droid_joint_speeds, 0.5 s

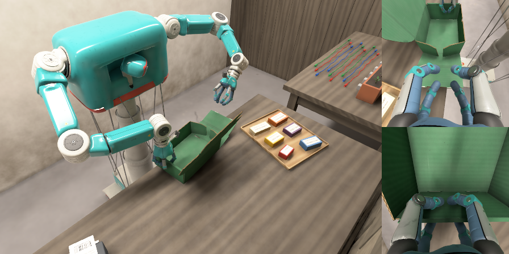R joints 57 27 -70 96 61 -88 114, 399 -77 831, 1 0 -100, 80 -60 1, 11, tips 0 -12 118, 13 0 120, 0 12 119, -12 0 119. L joints 5 81 -25 113 -56 51 -122, 344 319 924, 13 -76 -64, -63 -56 54, 32, tips 0 23 123, 22 0 123, 0 -23 123, -23 0 123. Torso joints 490. Base. Camera 992 -467 1676, -55 50 -67, 69 73 -2

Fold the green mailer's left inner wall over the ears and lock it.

[0.00, 0.00, 0.00, 0.00, 0.01, 0.00, -0.01, 1.00, 0.000, 0.000, 0.000, 0.000, 0.000, 0.000, 0.000, 0.000, 0.000, 0.000, 0.000, 0.000, -0.18, -0.40, 0.05, -0.78, 0.22, 0.45, -0.84, 0.74, 0.000, 0.000, 0.000, 0.000, 0.000, 0.000, 0.000, 0.000, 0.000, 0.000, 0.000, 0.000, 0.000, 0.000, 0.000, 0.000]
